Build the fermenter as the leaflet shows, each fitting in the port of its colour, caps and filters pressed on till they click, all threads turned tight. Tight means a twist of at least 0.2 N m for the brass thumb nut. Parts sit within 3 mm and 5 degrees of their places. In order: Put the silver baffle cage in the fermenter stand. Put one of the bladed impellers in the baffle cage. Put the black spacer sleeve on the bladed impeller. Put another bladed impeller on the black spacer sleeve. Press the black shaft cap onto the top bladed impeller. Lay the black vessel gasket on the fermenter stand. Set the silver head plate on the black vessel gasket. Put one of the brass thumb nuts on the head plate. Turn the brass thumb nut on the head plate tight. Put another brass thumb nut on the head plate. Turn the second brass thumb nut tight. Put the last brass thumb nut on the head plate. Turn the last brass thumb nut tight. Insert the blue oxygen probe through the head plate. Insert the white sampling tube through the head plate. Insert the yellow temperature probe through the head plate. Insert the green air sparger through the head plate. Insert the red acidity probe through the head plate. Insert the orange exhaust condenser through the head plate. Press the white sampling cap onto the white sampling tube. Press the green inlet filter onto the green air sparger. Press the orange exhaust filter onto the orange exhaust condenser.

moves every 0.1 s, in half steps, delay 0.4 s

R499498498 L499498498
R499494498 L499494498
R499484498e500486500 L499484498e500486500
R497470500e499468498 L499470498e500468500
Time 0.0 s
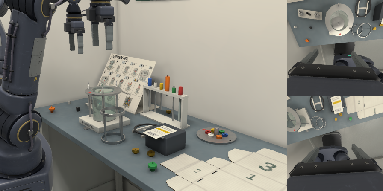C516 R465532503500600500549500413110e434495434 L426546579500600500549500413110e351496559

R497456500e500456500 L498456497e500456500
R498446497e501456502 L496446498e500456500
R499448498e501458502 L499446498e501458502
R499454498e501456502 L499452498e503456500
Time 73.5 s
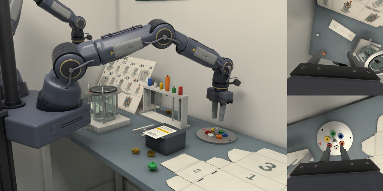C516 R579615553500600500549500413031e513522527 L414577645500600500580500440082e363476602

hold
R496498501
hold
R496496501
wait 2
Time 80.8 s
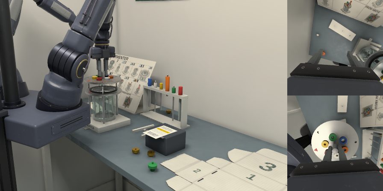C516 R452575590500600500584500555019e471472528 L414577645500600500580500440082e363476602

R500496497499502498500
R500498497
R499500498
R496502498
R496502498
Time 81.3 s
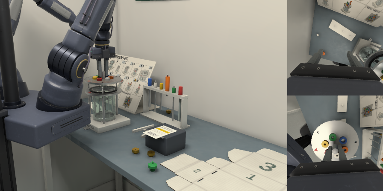C516 R453575590500600500584500555019e472472528 L414577645500600500580500440082e363476602

R499500498
R499500498e510510507
R499502498e510508507
R499502498e504506509
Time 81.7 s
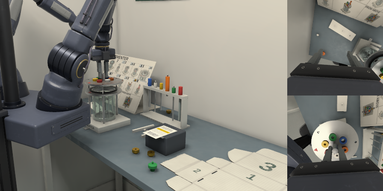C516 R453578590501600499584500554019e472473529 L414577645500600500580500440082e363476602

R499500498e500504507
R498500497e499504506
R499500498e500504507
R499500498e500506507
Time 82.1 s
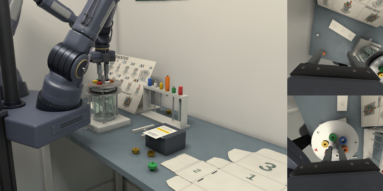C516 R453580590501600499584500554019e473474531 L414577645500600500580500440082e363476602

R499502498e500506507
R498502497e500506507
R499500498e500504507
R499500498e500504507
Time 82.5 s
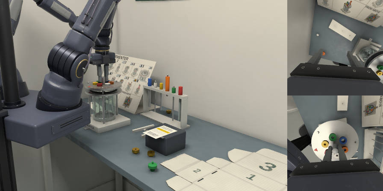C516 R453582590501600499584500554019e474474532 L414577645500600500580500440082e363476602

R499502498e499506508
R498502497e499506508
R498502497e500506507
R498504497e500506510
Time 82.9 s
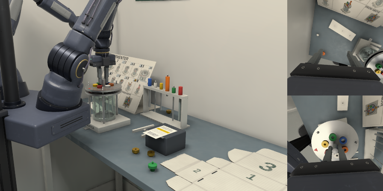C516 R453584590501600499584500554019e474475534 L414577645500600500580500440082e363476602

R499490498
hold
hold
hold
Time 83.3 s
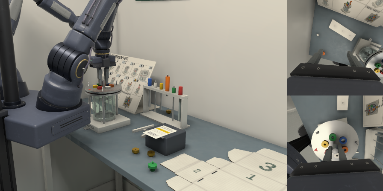C516 R453585590501600499584500554019e474476535 L414577645500600500580500440082e363476602

hold
hold
R498498497500498500510 L493476497
R498498497500498500509 L485452496
L467432492
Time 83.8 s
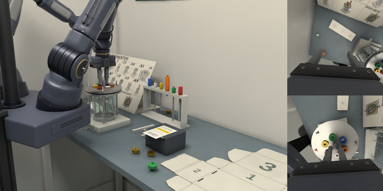C516 R453585590501600499584500554019e474476534 L414577645500600500580500440082e363476602

L449426487
L441428486
R499496498 L446440487
R499476498 L461470491
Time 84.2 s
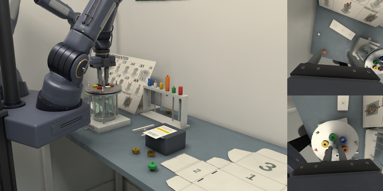C516 R453585590501600500584500555019e474476535 L412571644500600500580500440082e361474600

R500452497500504500500 L479498495
R505444489501512502500 L489510495
R509454479501520502504 L495510496
R520472456501528502500 L499506498
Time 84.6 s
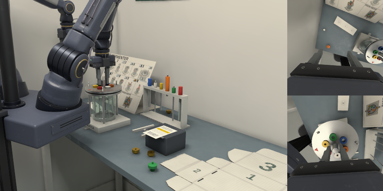C516 R452585590501600499584500555028e474476534 L401557642500600501580500440082e349469593

R531486434500534500508
R541502417500536500500
R545510412500538500500
R544520413500538500500
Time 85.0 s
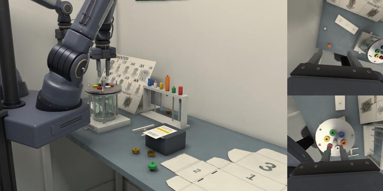C516 R454574587500600500589500546028e472472526 L399559642500600500580500440082e347468592

R539528421500536500500
R536536426497536500500
R533538430497538500500
R532544431500538500500
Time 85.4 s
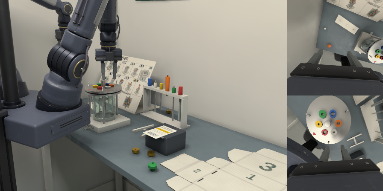C516 R463575570500600501598500520036e469468511 L399559642500600500580500440082e347468592

R533548430502538499500
R535552429500538500500
R535552429499538498500
R535554429499538498500
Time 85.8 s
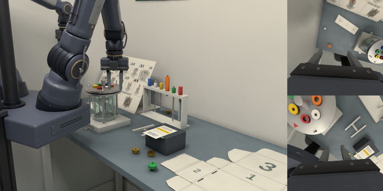C516 R470583555499600500600501493036e467467503 L399559642500600500580500440082e347469592

R536556426500538500500
R536556426500538500500
R535552429499538498500
R535552429499538498500
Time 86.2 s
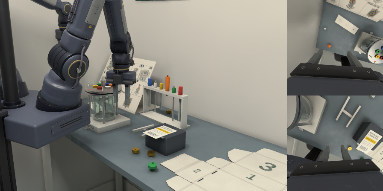C516 R478595540500600500594500466036e468468502 L400559642500600500580500440082e347468592

R535552429499538498500
R530548439500534500500
R522542455500528500500
R514536471499522498500
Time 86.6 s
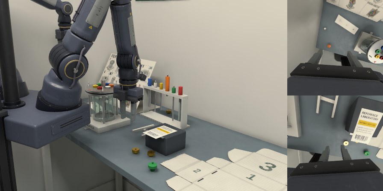C516 R485607525499600500581501441036e476471506 L400559642500600500580500440082e347468592

R507530485499514498500
R503520493499510498500
R500512497500506500500
hold
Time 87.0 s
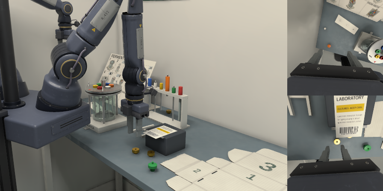C516 R491617513499600500565501424036e488479508 L400559642500600500580500440082e347468592

R497502500
hold
hold
hold
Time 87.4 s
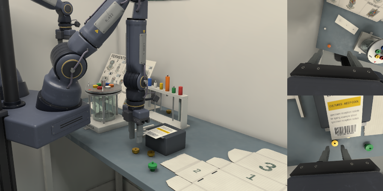C516 R492621512500600500560500420036e493484513 L400559642500600500580500440082e347468592

hold
hold
hold
L496500498
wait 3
R500520500
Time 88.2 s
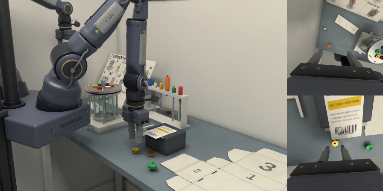C516 R492621512500600500560500420036e493484513 L400559642500600500580500440082e347468592

R500542500
R500550500
R500542500
R499528498
R499516498
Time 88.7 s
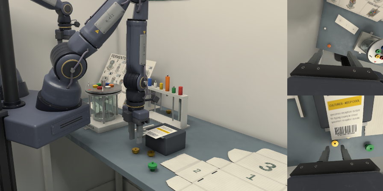C516 R492623512500600500560500420036e494486515 L399559641500600500580500440082e347468592

R497506500
hold
hold
R499498498500500500464
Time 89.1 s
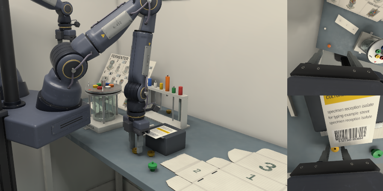C516 R492632513499600500560500420036e501496524 L399559642500600500580500440082e347468592

hold
hold
hold
hold
hold
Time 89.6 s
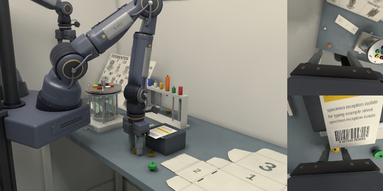C516 R492633513500600500560500420036e502498525 L399559642500600500580500440082e347468592

R499496498
R499474498502494499500
R498448501502486499500
R493424505500476500500
R490408510500468500500
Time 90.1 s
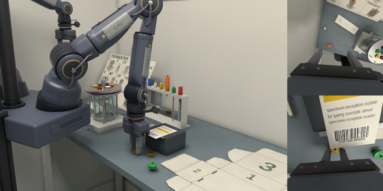C516 R492633513499600500560500420026e502498525 L399559642500600500580500440082e347468592

R486404518500462500500
R479410525500462500500
R471420538500462500500
R464428550500462500500
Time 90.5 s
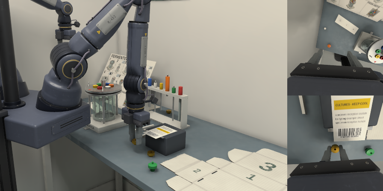C516 R492621513500600500570501428026e495487516 L399559641500600500580500440082e347468592

R455440561500464500500
R448446569500464500500
R446450573501464502500 L499498498
R444452577501462502500
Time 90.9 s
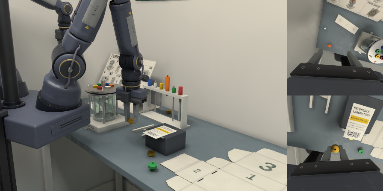C516 R487603520500600500587500450026e475471499 L399559641500600500580500440082e347468592

R442454580501462502500
R442456580501464502500
R442456580501464502500
R442456580501464502500
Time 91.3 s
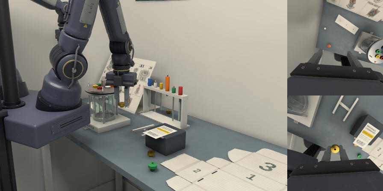C516 R477591535500600500597500475026e464466495 L399559642500600500580500440082e347468592

R442458580501464502500
R446462575501464502500
R446466575501464502500
R444472577500466500500e532516566
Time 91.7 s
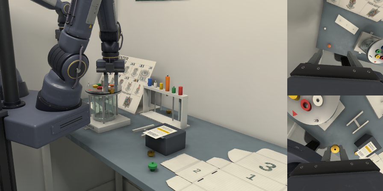C516 R465582551500600500600500503026e464466497 L399559642500600500580500440082e347468592

R442478580500466500500e532520580
R440484584501466502500e525524590
R438492586503464500500e516526599
R440500582502464499500
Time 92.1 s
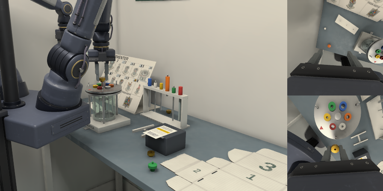C516 R453574568500600500596500528026e469468506 L399559642500600500580500440082e347468592

R454514562500468500500
R467526543501472502500
R482532523503478500500
R491530511502484499500
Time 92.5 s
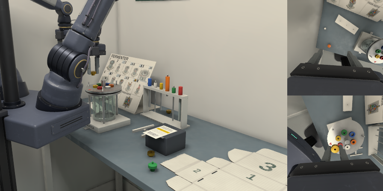C516 R441571586500600500585500552026e474472524 L399559642500600500580500440082e347468592

R497524502500490500500
R500516500500494500500
R500508497
hold
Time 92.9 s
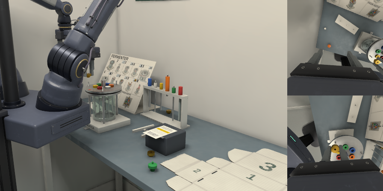C516 R435577594500600500574500567026e474478539 L399559642500600500580500440082e347468592

hold
hold
hold
R502502499
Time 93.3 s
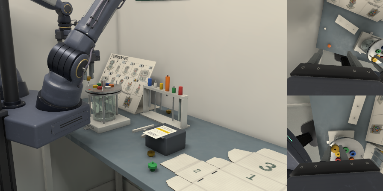C516 R435580595500600500572500570026e475480542 L399559642500600500580500440082e347468592

R503504498
R500508497
R500508497
R499510498
R499510498
R499510498
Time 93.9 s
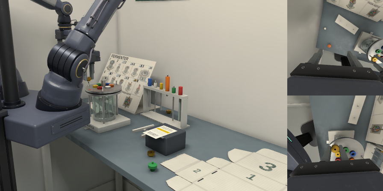C516 R435581595500600500572500570026e475480542 L399559642500600500580500440082e347468592

R500508497
R500508497
R499510498
R499510498
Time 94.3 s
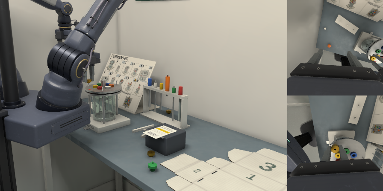C516 R435583595500600500572500570026e475481544 L399559642500600500580500440082e347468592

R499506498
hold
hold
R499500498500544500500
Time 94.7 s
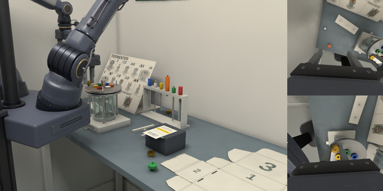C516 R435586595500600500572500570026e475481545 L399559642500600500580500440082e347468592

R499500498500588500500
R500500497500608500500
R500500497500608500500e475486496
R500500497500608500500
R500500497502610499500
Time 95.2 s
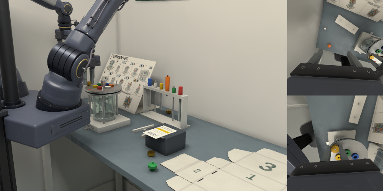C516 R435586595500600500579500562026e474481545 L399559642500600500580500440082e347468592

R502500499502608499500
R502500499500606500500
R502500499500610500500
R502500499500610500500e471488501
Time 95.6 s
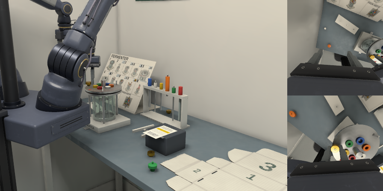C516 R435586595500600500599500489026e468477544 L399559642500600500580500440082e347469592

R502500499500608500500
R502500499500606500500
R500500497499608498500
R500500497499608498510
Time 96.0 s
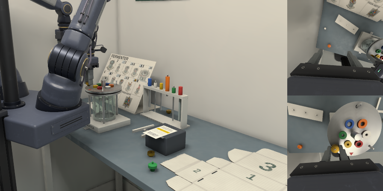C516 R435586595500600500562500422026e461474544 L399559642500600500580500440082e347469592

R502500496499610498507e468494500
R502500496499600498500
R502500496499566498500
hold
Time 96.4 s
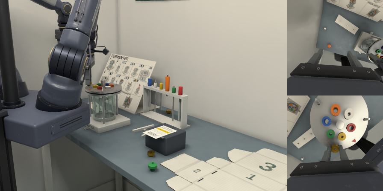C516 R435586595500600500489500401026e454471543 L399559642500600500580500440082e347468592

R500500497500504500500
R499500498500492500500
R499500498500454500500
R499498498500412500500
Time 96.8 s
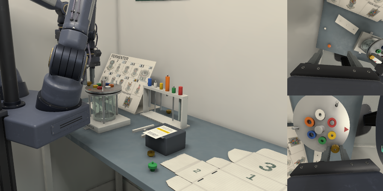C516 R435586595500600500430500429033e448470543 L399559642500600500580500440082e347469592

R499498498501392502500
R499498498501388502500
R500500497500386500500
R500500497500386500500e540514504
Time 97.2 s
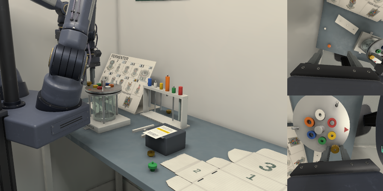C516 R435587595500600499438500421033e449470543 L399559642500600500580500440082e347469592

R500500497500384500500
R500498500500386500500
R499498498500386500500
R499498498501388502500
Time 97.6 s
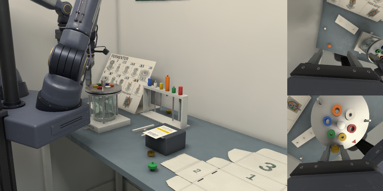C516 R435586595500600500513500401033e456472544 L399559642500600500580500440082e347469592

R500500497500386500500e540520504
R500500497500386500500
R499500498500386500500
R499498498500386500500
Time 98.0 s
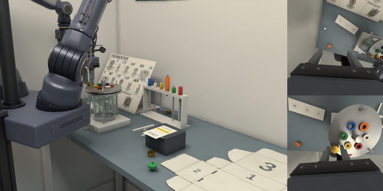C516 R435586595500600500582500443033e464475544 L399559642500600500580500440082e347469592

R499498498500388500500
R499500498500386500500
R500500497500386500500e535528507
R500500497500388500500
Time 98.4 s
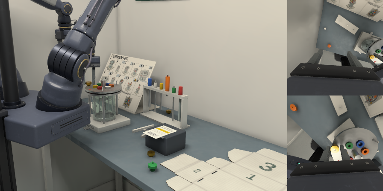C516 R435586595500600500598500522033e471479545 L399559642500600500580500440082e347469592

R500500497500386500500
R499498498500388500500
R499498498500386500500
R499498498500384500500e530532508
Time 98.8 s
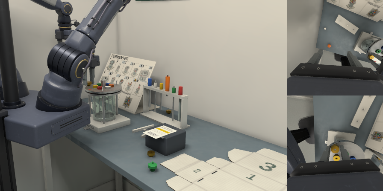C516 R435586595500600500552500586033e477484546 L399559642500600500580500440082e347469592

R499500498500388500500
R499500498500386500500
R499500498500388500500
R500498497500386500467e526536506
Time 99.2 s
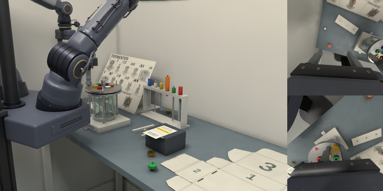C516 R435586595500600500471500596033e483489547 L399559642500600500580500440082e347469592

R500498497501386502500
R499500498501394502500
R499500498500434500500
R500500497499474498500
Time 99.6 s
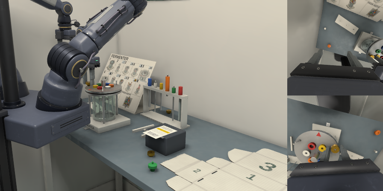C516 R435586595501600500411501545033e488495548 L399559642500600500580500440082e347468592

hold
hold
hold
hold
